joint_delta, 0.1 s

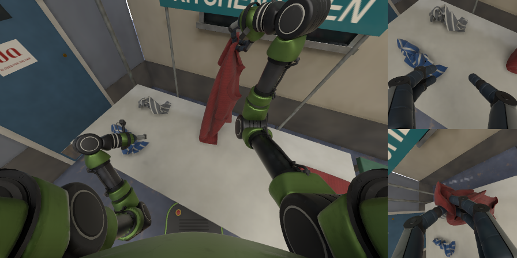R joints 2 56 122 34 -102 148, 652 -164 1378, 70 6 -71, -43 -76 -49, 0, tips 0 -13 143, 12 2 146, -12 3 145. L joints 32 -2 140 61 -113 82, 462 299 1020, 64 -1 -77, -1 -100 0, 60, tips 0 40 145, 12 -38 146, -12 -38 147. Torso joints 598. Base. Head 0 55. Camera 106 0 1592, 57 0 -82, 0 -100 0

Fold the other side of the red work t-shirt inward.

R500503500498502504500t500528483i500476485m500479488 Lt500500500i500500500m500500500 B500500500 E500499
